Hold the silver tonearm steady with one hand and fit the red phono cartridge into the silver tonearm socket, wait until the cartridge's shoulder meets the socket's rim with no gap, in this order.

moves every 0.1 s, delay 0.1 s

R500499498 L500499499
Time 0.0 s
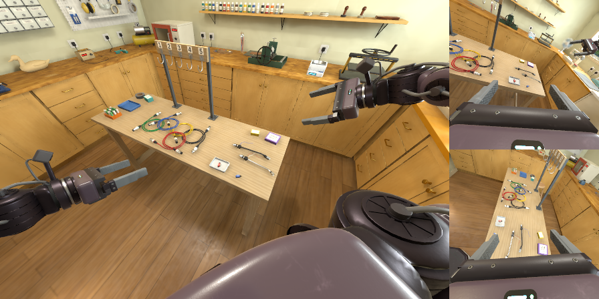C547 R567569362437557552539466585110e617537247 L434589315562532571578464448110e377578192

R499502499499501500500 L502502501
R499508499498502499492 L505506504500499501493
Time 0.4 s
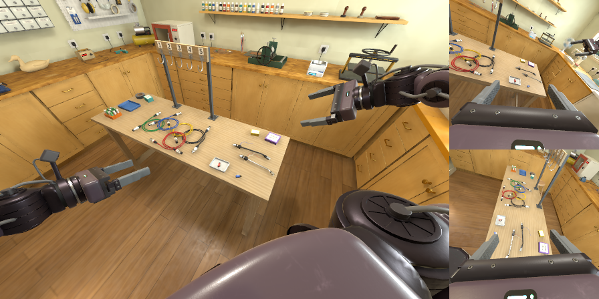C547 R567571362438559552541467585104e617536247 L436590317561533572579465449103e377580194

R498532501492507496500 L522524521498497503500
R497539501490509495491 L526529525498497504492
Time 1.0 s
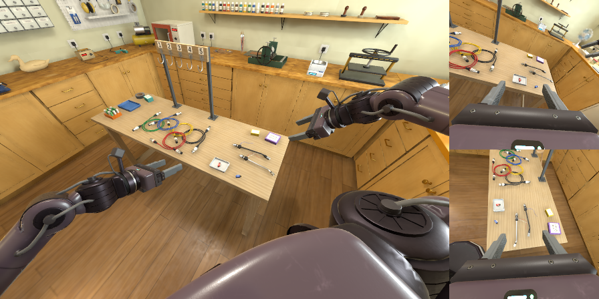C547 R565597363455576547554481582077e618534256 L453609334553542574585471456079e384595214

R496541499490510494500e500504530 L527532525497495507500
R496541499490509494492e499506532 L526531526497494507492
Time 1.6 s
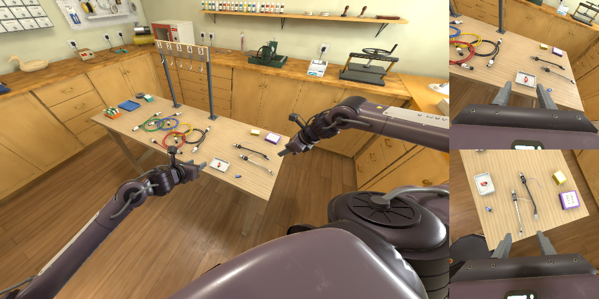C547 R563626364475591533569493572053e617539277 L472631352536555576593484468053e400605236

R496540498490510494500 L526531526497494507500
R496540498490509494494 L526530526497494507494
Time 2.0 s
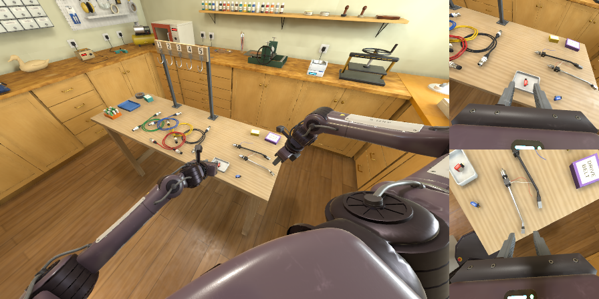C547 R561647363487597518579499561038e611551295 L485646365521562576597495477039e418605253

R497524498494506496500 L515518515499496505500
R498515498496504497500 L509512509499497503500
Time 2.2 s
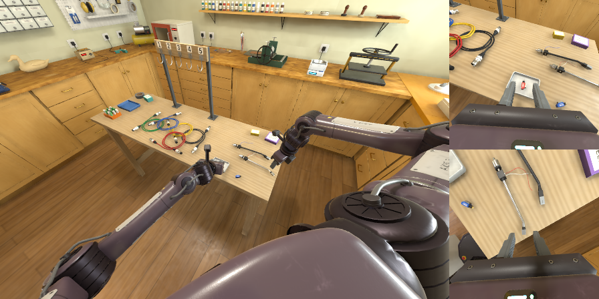C547 R560652363490598514582500558038e610554297 L489650368517564575598498479036e422605255

R499507498498502499500 L504505504
R499501498499501500497
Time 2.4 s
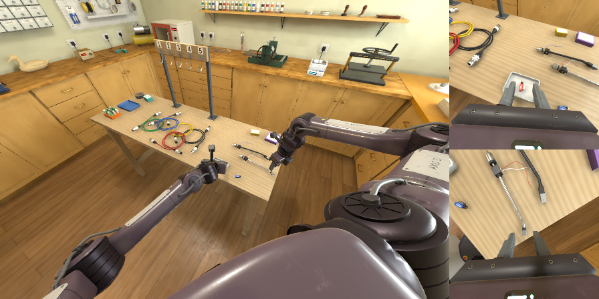C547 R560655363492599512583500556038e608557300 L490652370515564575598500481036e426604258

R499499498500500500497
R499499499500500500497
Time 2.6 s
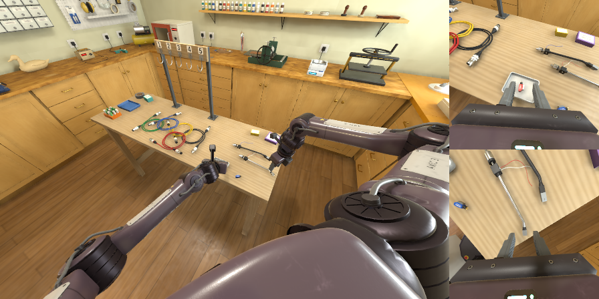C547 R560655363492599511583501555038e607557301 L491652371515564575598500481036e427604258

hold
hold
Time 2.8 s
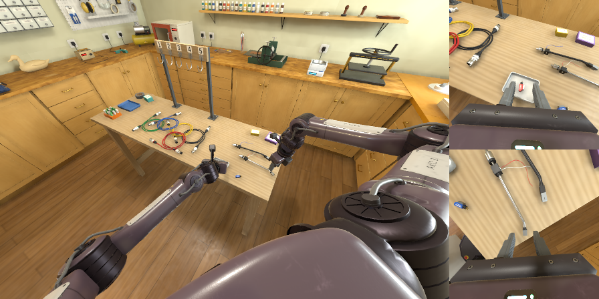C547 R560655363492599511583501555038e607558301 L490652371515564575598500481036e427604259

R500498499501500500497
R500498498501500500497 L499499499
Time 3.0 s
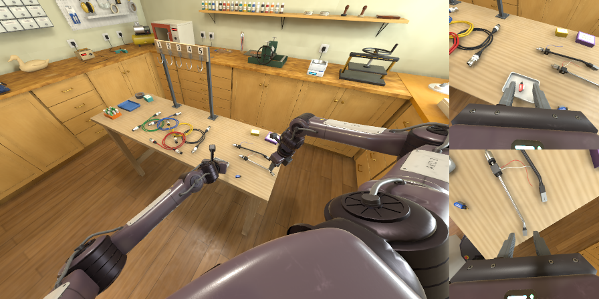C547 R560655363492599511583501555038e607558301 L490653371515564575598500481036e427604258

R500499498
hold
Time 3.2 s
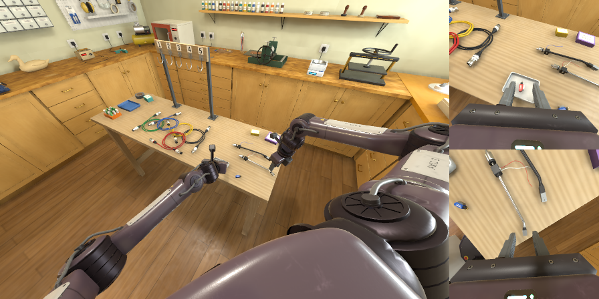C547 R560655363492599512583500555035e608557300 L490653371515564575598499481036e427604259

hold
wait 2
R500498498 L500498497
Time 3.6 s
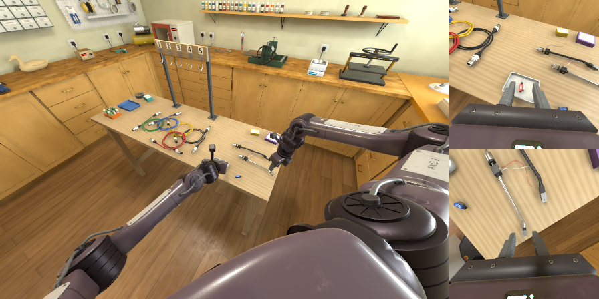C547 R560655363492599512583500555035e608557301 L490653371515564575598499481036e427604258

hold
R499498498
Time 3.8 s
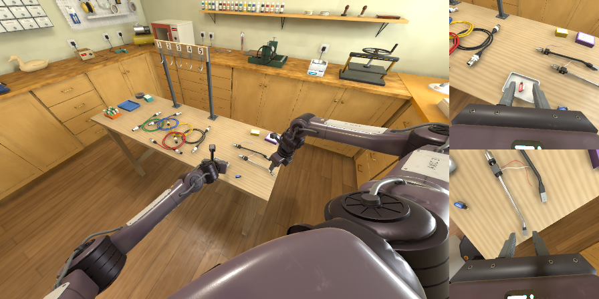C547 R560655363492599512583500555035e608557300 L490652370515564575598499481036e427604258

hold
hold
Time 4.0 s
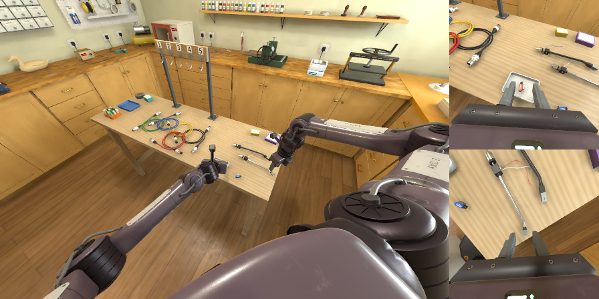C547 R560655363492599512583500555035e608557300 L490652370515564575598499481036e427604258

hold
R500503498 L499502500500501501500
R500507498500500500497 L499507502500502501496
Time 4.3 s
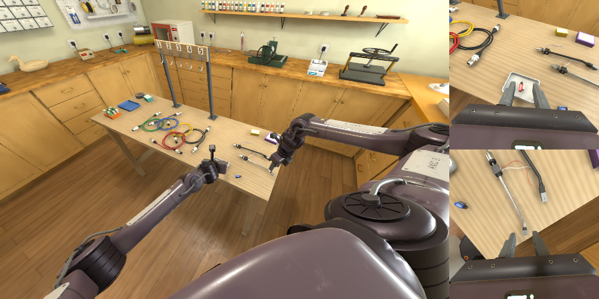C547 R560655363492599512583500555035e608557300 L490653370515564575598500481036e427604258

R500513498 L499513504501503500500
R500517499500499500500 L500516506501504499494
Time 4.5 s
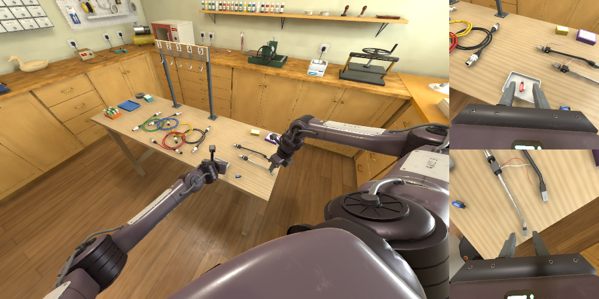C547 R560657363492599512583500555035e607558301 L490655372516564575598500479036e428604259

R499517499 L500516506500504500500
R499515499 L500515504500503500500
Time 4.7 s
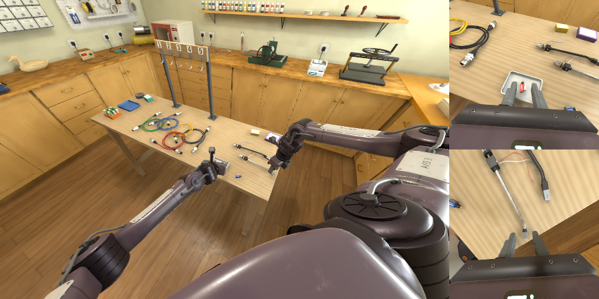C547 R560662363492599511583501556032e607559302 L490659373518564575597500476030e429603260

R500511498 L500512501
R500508499 L500509500
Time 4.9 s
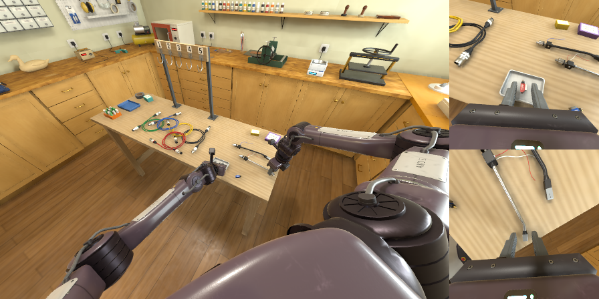C547 R560665363492599511583501556032e606560302 L490662374520564574597500475030e431603260

R499505499 L500506500
R499503499 L500503499
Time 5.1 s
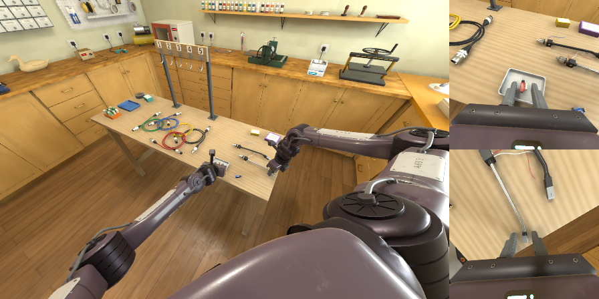C547 R560667363492599511583501556032e606561303 L490665375520564574597500475030e432603261

R500501499500500500497
R500499498500500500497
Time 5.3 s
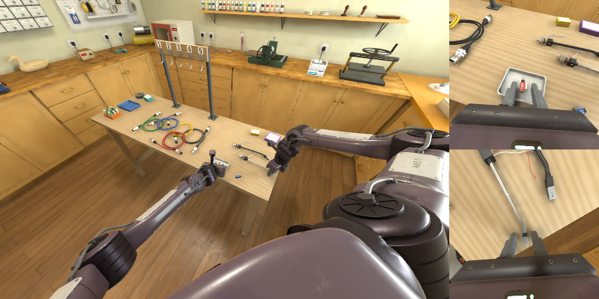C547 R560668363492599511583501556032e605562303 L490665375520564574597500474030e433603261

L499499499
R500499499
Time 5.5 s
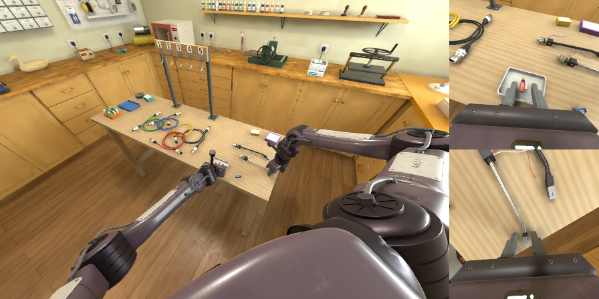C547 R560668363492599511583501556029e605562303 L490665375520564574597500475030e433603261

hold
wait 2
L500500498
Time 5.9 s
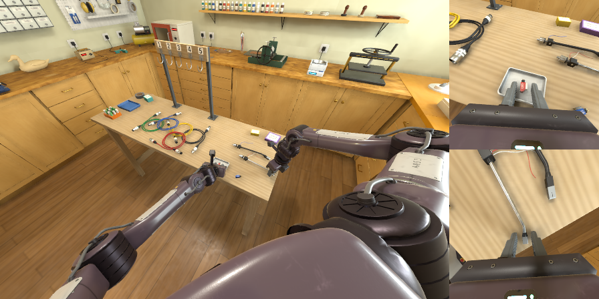C547 R560668363492599511583501556029e605562303 L490665375520564574597500475030e433603261

R500500499501500499471 L500500498500500500470
hold
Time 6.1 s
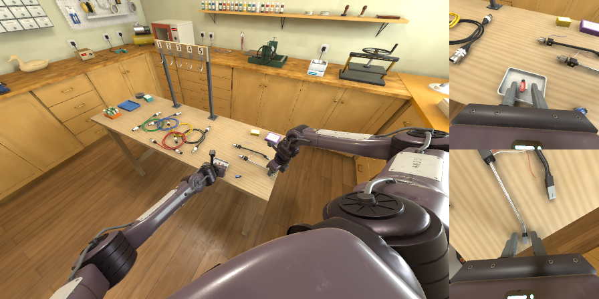C547 R560668363492599511583500556029e605562303 L490666375520564574597500475030e433603261

R500500498500500500500
hold
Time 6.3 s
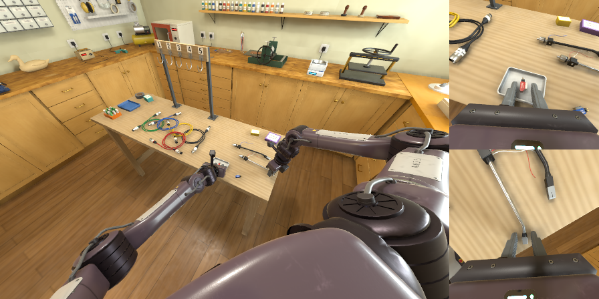C547 R560668363492599512583500556021e605562303 L490666375520564574597500475022e433603261

hold
hold
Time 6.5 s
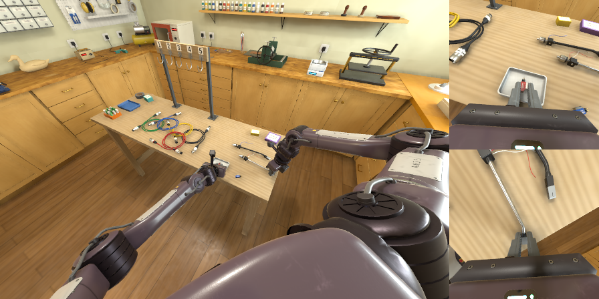C547 R560668363492599512583500556012e605562303 L490666375520564574597500475014e433603261

R500498499
R498496499 L499494498
R496494499500501500500 L499487497
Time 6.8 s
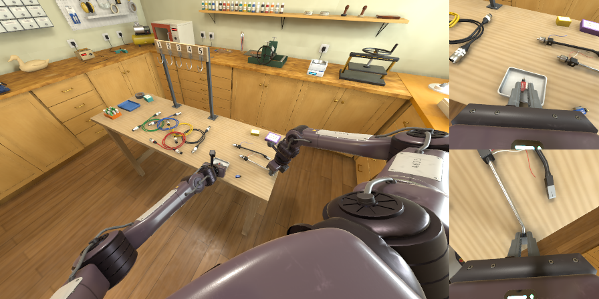C547 R560668363492599511583500556011e605562303 L490665375520564574597500474014e433603261

R494490499499502501500 L499479496e494500499
R492486498 L499473495500501502500e492499499
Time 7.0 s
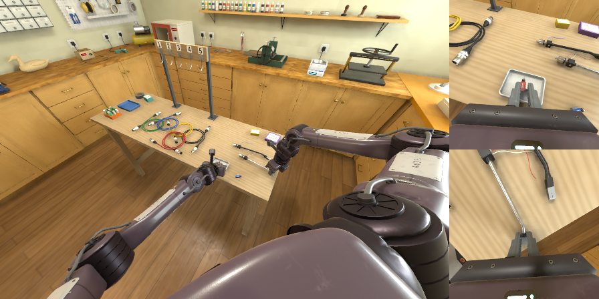C547 R559667363492599511583500555011e605562303 L490662374520564574597500475014e431603261

R490482498499502501500 L498472494501502505500
R489480499499503502500 L499474493502503507500
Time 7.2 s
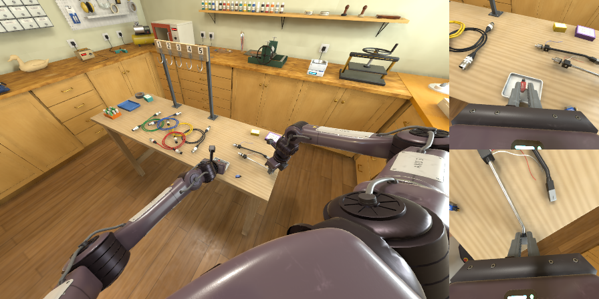C547 R557663362492599510584501554011e605561303 L490655373519564574596502473014e429603260

R487479499498504502500 L498479493503505511500
R486479498498505502500 L498483492503506514500
